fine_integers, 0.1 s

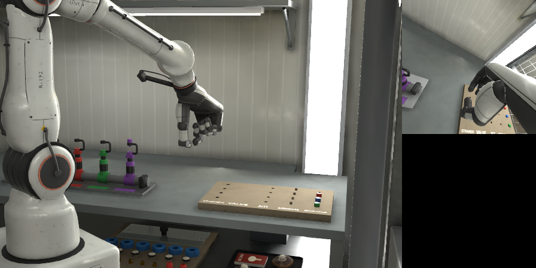R 568 72 149, -1 2 -100, 97 26 0, 8, tips 24 45 155, 25 88 157, 9 62 105, -14 57 93, -30 56 84. Base. Camera -445 -993 472, 69 70 -19, 71 -70 1
56824,7234,14928,-19026,-24766,-137,794,2400,4543,15490,2509,8767,15688,899,6166,10527,-1388,5688,9332,-3008,5558,8430,0,0,0

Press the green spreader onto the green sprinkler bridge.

59343,1226,13710,-20173,-24006,28,741,2358,4508,15491,2484,8715,15672,878,6220,10525,-1401,5628,9265,-2964,5560,8428,-16,2,-1
